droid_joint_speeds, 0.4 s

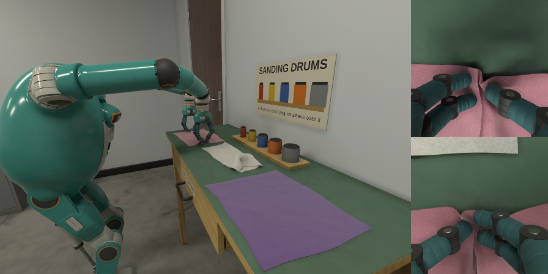R joints 106 39 -93 73 -79 75 53, 561 -84 877, -1 0 -100, -100 -1 1, 2, tips 0 -16 144, 12 2 145, -12 4 145. L joints 99 49 -85 78 -85 79 50, 562 159 876, -1 1 -100, 100 1 -1, 10, tips 0 14 143, 12 -16 145, -12 -10 144. Torso joints 452. Base. Camera 276 -953 1160, 31 91 -28, 94 -33 -5

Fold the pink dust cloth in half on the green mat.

[0.00, -0.01, 0.00, -0.01, 0.00, 0.01, 0.00, 1.00, 0.000, 0.014, -0.005, 0.000, -0.008, -0.004, 0.000, -0.011, -0.003, 0.00, 0.00, 0.00, 0.00, 0.00, 0.00, 0.00, 1.00, 0.000, -0.023, -0.006, 0.000, 0.019, -0.005, 0.000, 0.020, -0.004, 0.000, 0.000, 0.000, 0.000]
